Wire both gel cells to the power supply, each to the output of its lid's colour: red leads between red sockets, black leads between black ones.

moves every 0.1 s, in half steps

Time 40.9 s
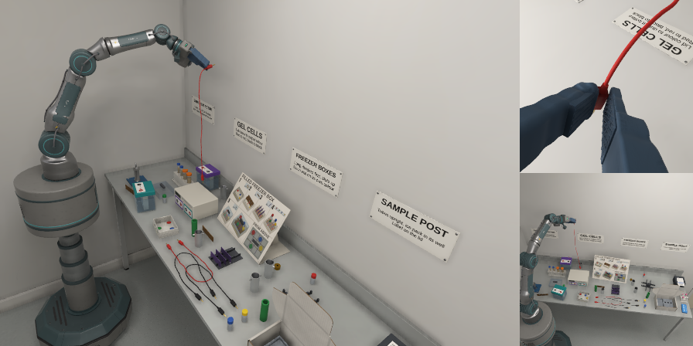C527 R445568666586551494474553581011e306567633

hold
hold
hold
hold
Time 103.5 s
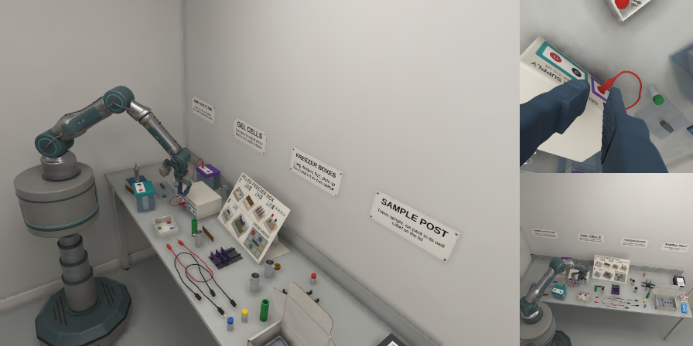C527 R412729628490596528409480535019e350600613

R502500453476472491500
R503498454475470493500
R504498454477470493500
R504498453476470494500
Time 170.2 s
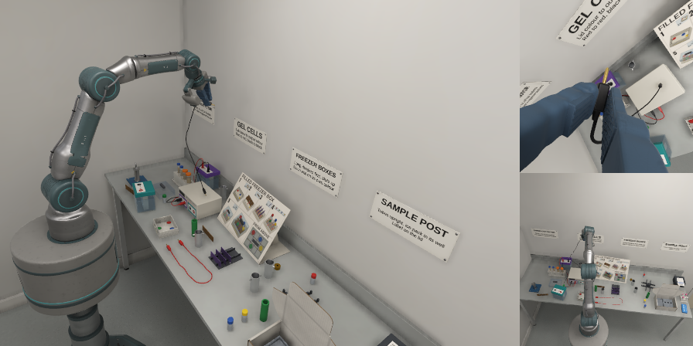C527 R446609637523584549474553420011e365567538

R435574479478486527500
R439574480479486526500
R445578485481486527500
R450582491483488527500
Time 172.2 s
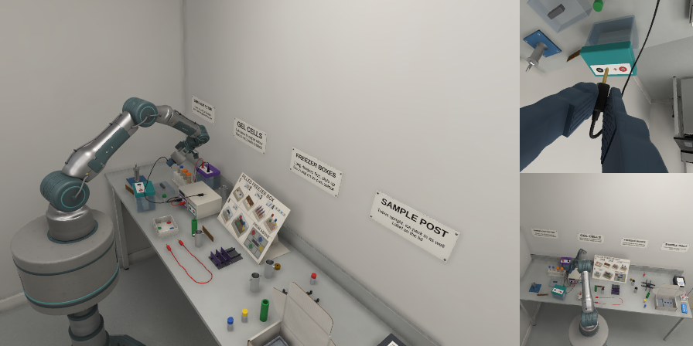C527 R392695644431572507489500401011e385602574

R399528512499486528500
R399526511498486526500
R404526510498488524500
R414532508499490522500
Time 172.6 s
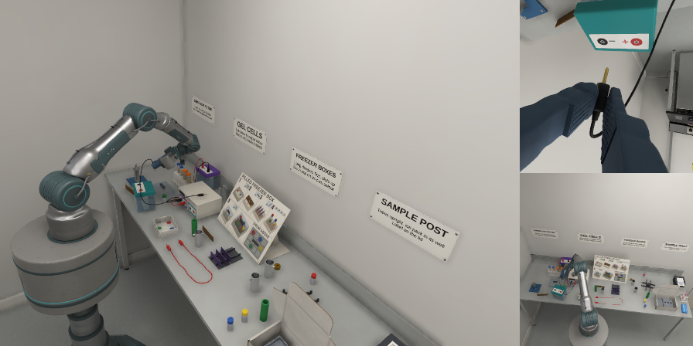C527 R371702648418557498499496400011e382610582

R426534507499492520500
R436536503500492516500
R446534503500494512500
R454532502500496510500
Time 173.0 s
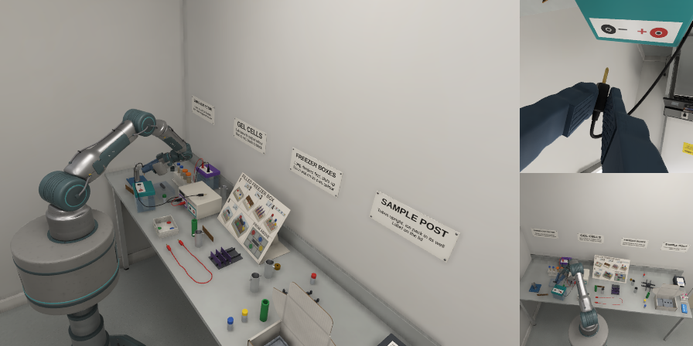C527 R358709649412547493506496400011e378618589

R464530500500496506500
R476528498500498504500
R486524498
R494520498
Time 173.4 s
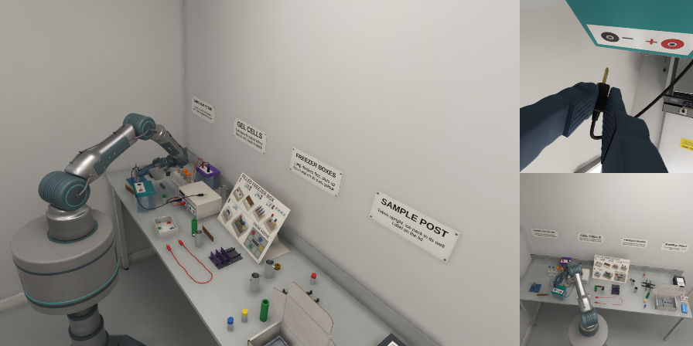C527 R351716650410543491508496400011e377624593

R498514496
R498510496
hold
hold
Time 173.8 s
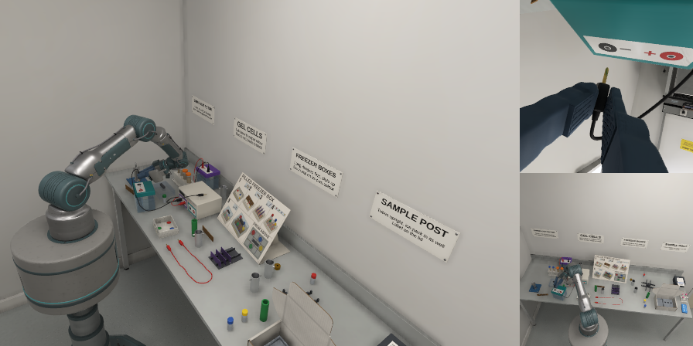C527 R351720650410543491508496400011e377626593

hold
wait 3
R502496498
hold
hold
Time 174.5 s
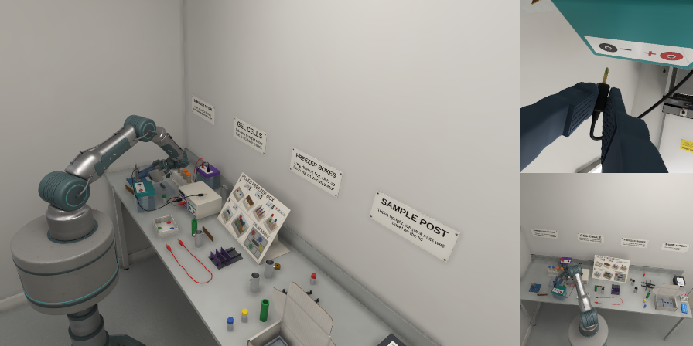C527 R351719650410543491508496400011e377626593

hold
R496504498
R492512498502498502500
R490518500
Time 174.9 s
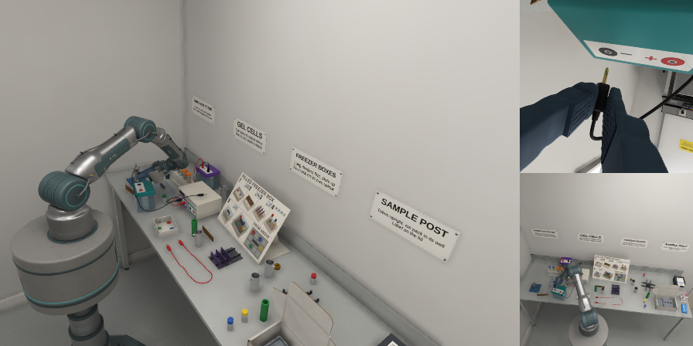C527 R350721650410543491508497400011e377627594

R492520502
R494518500
R498518498
R500518496
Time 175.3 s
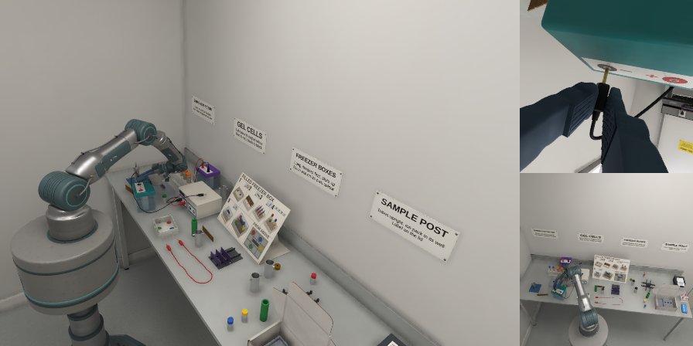C527 R349726651410542491509497400011e377631595

R500520496
R498524496
R498526496
R498524498
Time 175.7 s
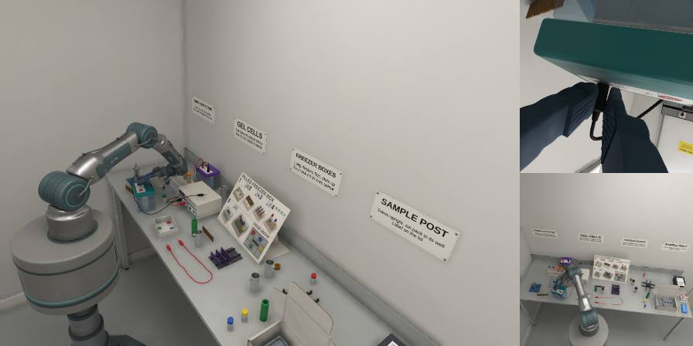C527 R349730651409541491509497400011e378635596

R498520498
R498520496
hold
R496520496
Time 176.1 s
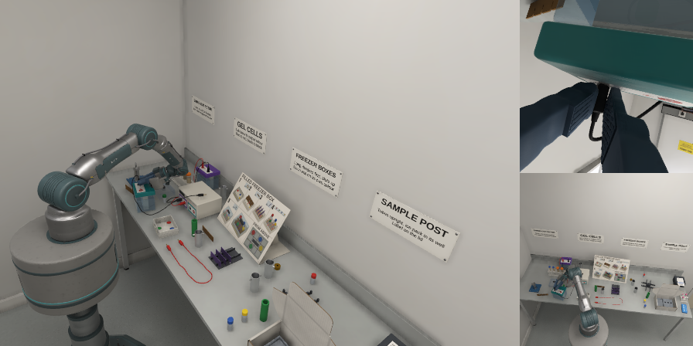C527 R350731651409541491509498400011e378637596

hold
R496516496
R496508496
R496502496500502496510
R496500496500502496508
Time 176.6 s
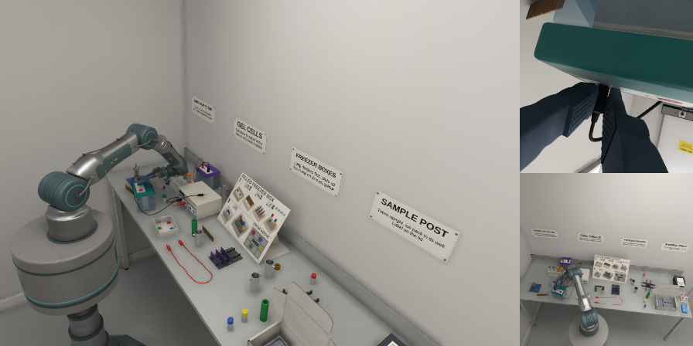C527 R350731651409541491508497400011e378636596

hold
hold
hold
R496500494
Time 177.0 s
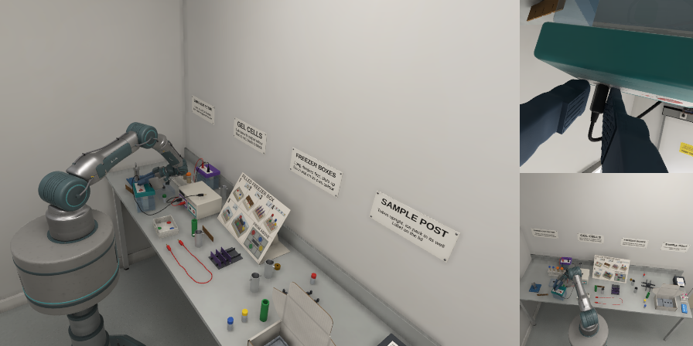C527 R350731651410542492508497400019e378635596

R498498492
R504496492
R512492495
R526480497
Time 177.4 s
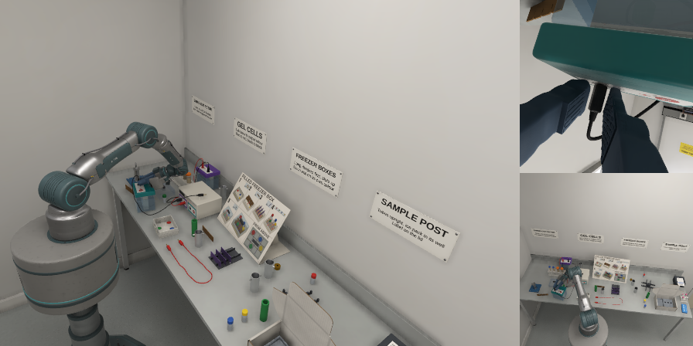C527 R351730650410543492508497400019e378635596

R538470500
R546460502
R548454500
R536460500
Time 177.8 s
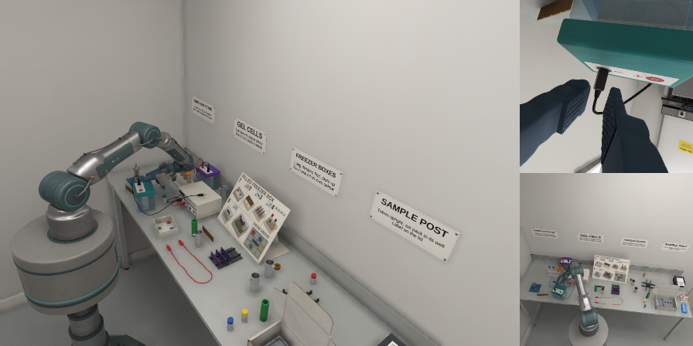C527 R360723651410543492508497400019e382633593

R522472499
R510484498
hold
hold
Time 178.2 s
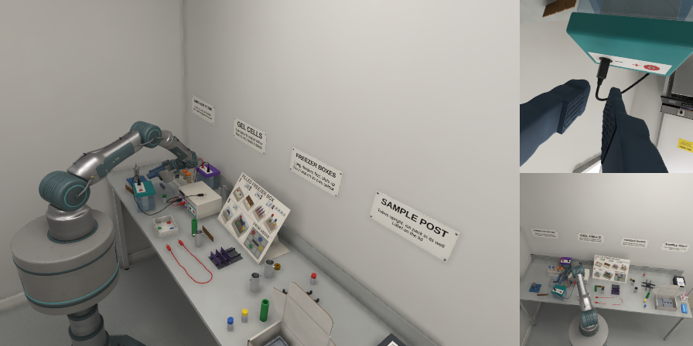C527 R363719652410543492508497400019e383632592

hold
R502496494500498496500
R506494490500498492500
R513490485503498482500
R521486479503498474500
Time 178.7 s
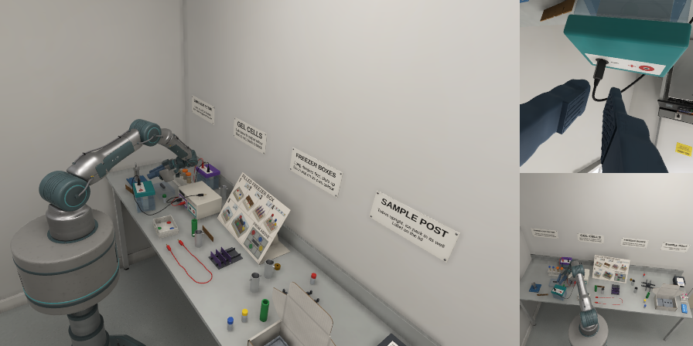C527 R364719651412546491509497400019e383628591

R528482474504498468500
R532482470507498464500
R534482471509496463500
R535480469507494463503
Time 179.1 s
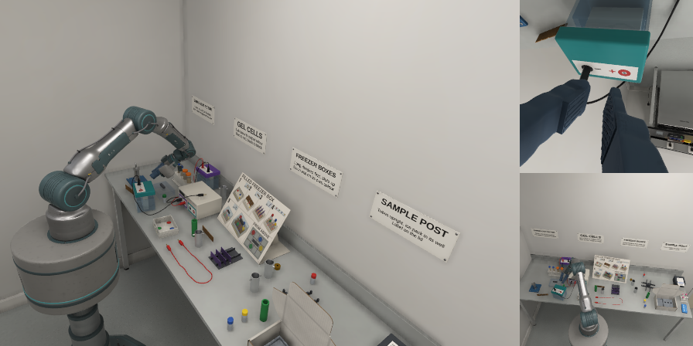C527 R372716645428569492510500400019e380612585

R536480470508492463500
R536480470511492461500
R537480471512492461500
R536478470510492463500
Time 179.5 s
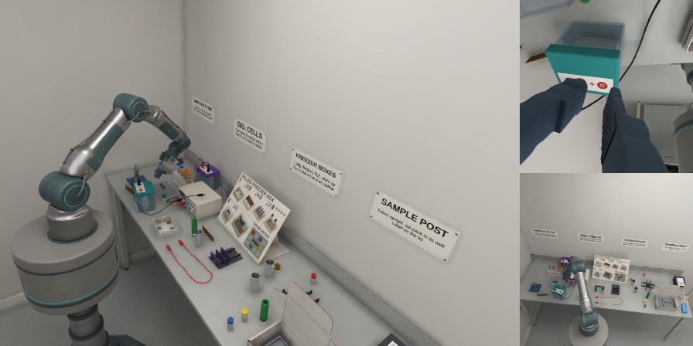C527 R380712639450586495516504401022e374597577

R536478470511490465500
R537478471514488464500
R540476470515488464500
R539474469514488464503
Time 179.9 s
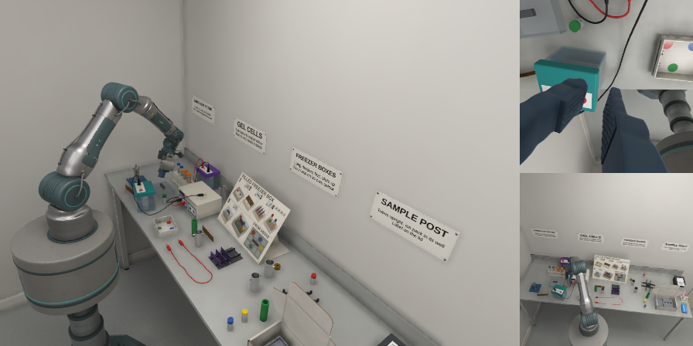C527 R388708633474596501525508404022e368585568

R541474468514488467500
R539474468515488467500
R543472466515488467500
R545472465516488468500
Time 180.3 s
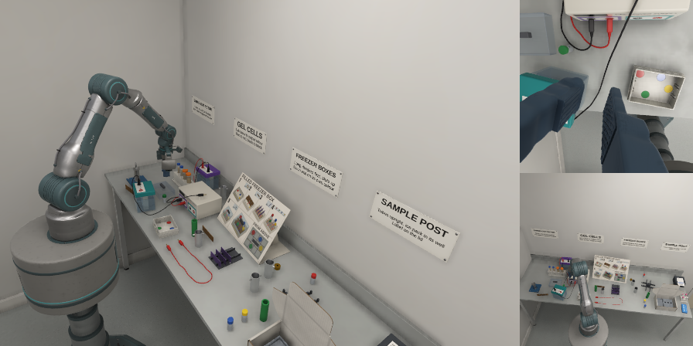C527 R397703627497599511536511407025e362575557

R541482467515490472500
R534496471512494477500
R525514478509496484500
R515524487507498490500
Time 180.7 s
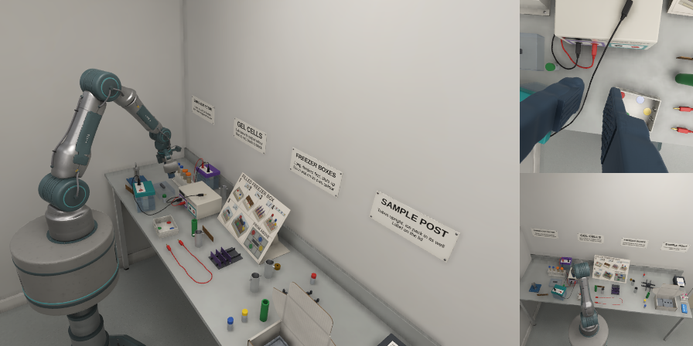C527 R404702621512597521544514411025e361571551

R506526492
R501520494
R500510496
hold
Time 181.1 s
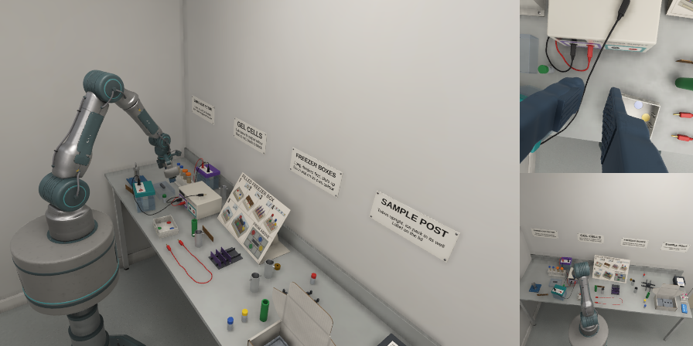C527 R405707621514596522544514411025e362572552

hold
hold
R507500503498502499500
R518504513494504499500
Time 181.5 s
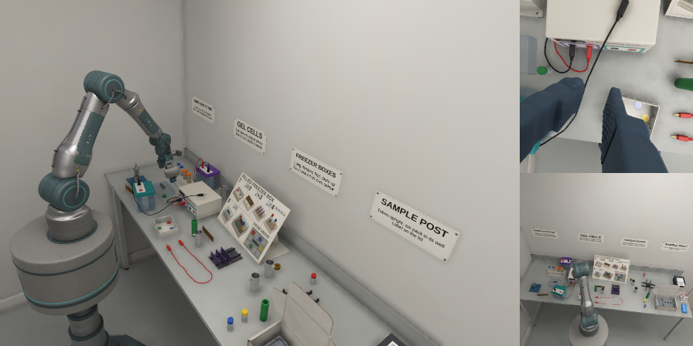C527 R406707621515597522544513411025e362573553

R533512524488506497500
R546516534485508493500
R562520543481512487500
R575522548480514480500
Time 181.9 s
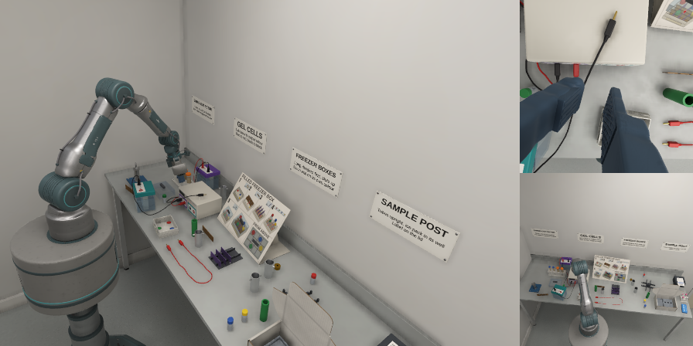C527 R418711630522597507537499407025e367581563

R581524549483512473500
R579524549488510471500
R569530542493508474500
R555536534496504477500
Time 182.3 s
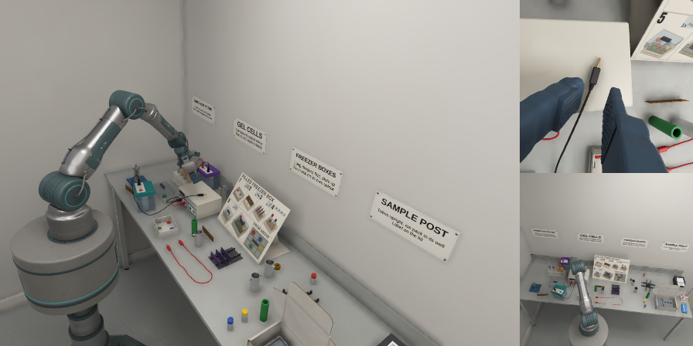C527 R432717639538593497530485406025e372595577

R535540522500502483500
R519538512502502490500
R507530503
R501520498
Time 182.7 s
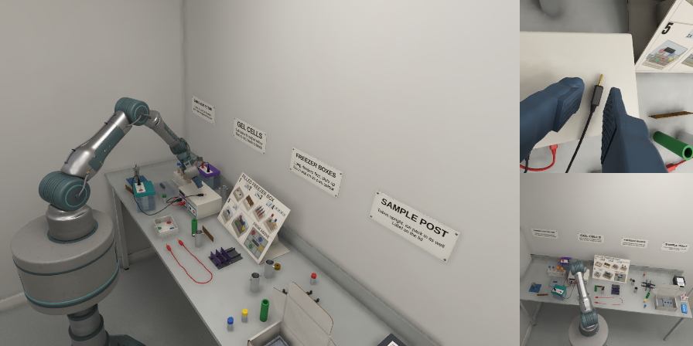C527 R438726643545589496527482405025e374604582

R499508497
hold
R499498497
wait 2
R500504496500498500500
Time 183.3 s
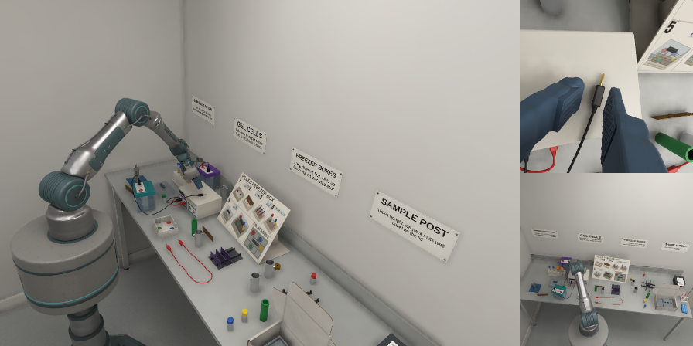C527 R438727643545589496527482405025e374604583

R500512494
R502524488501498498500
R505532487501496498500
R503532488
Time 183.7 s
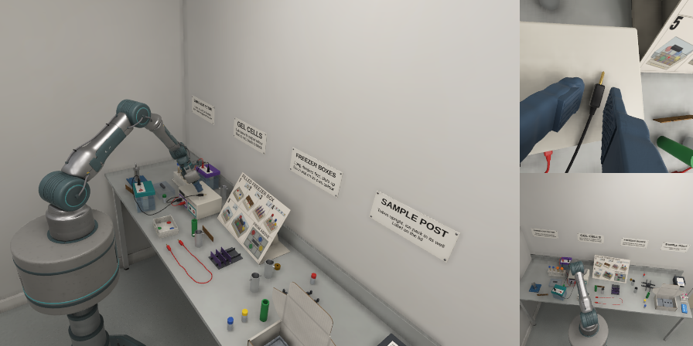C527 R438731642545589497528482406025e376607584

R501528492500498500500
R500522496
R499518497
R499512497
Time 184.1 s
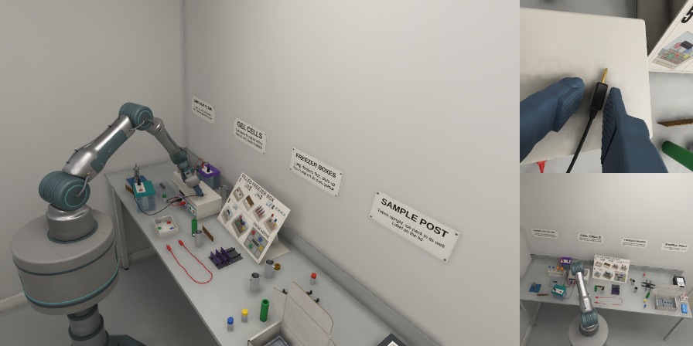C527 R438738641545589497530482406025e377610585

R499506497
hold
hold
R499502497500500500475
hold
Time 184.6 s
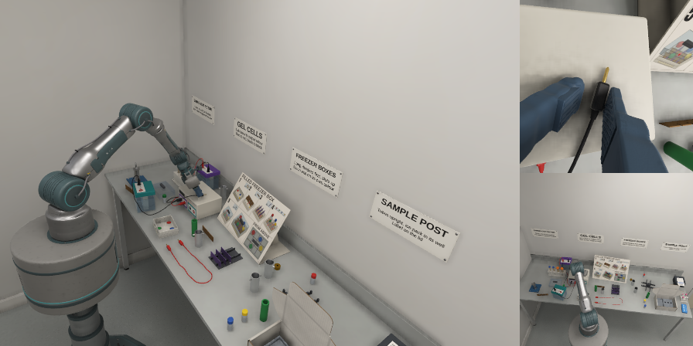C527 R438739641546589497530482406025e377611586

hold
hold
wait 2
R499500497
R499496497
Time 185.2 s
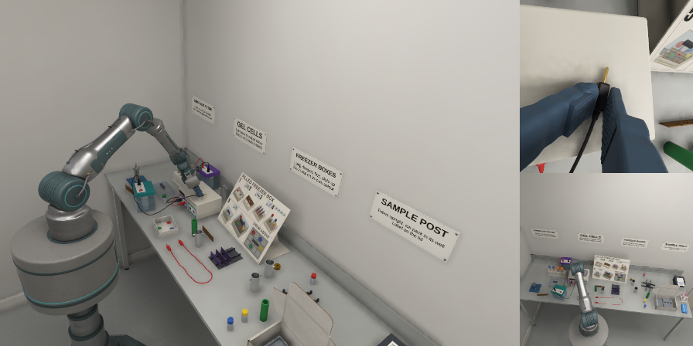C527 R438739641546589497530482406011e377611586

R499488497
R500470496
R500454496
R500444496
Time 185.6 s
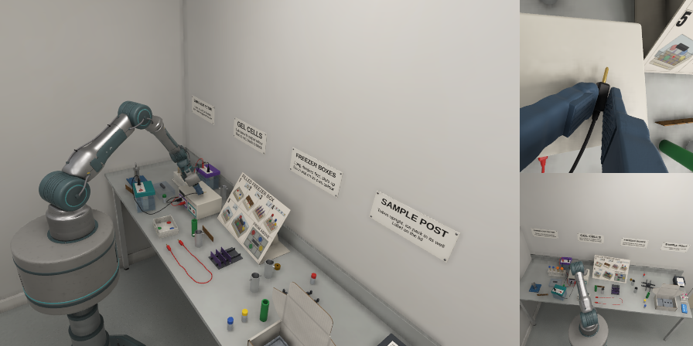C527 R438734641546589498530482406011e376607584

R499442497
R499462497
hold
hold
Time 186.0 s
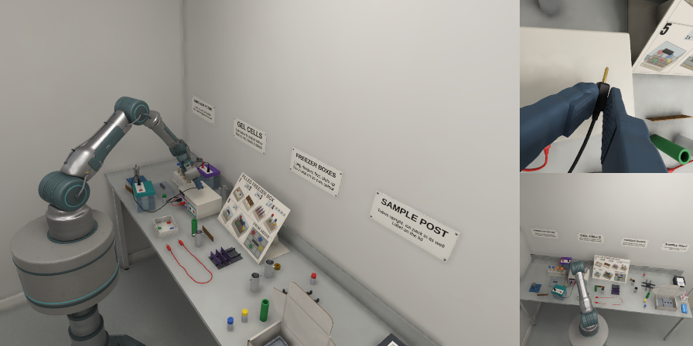C527 R438726641546589497530482406011e375603582

hold
hold
R490496498500496500500
R478500500501494498500
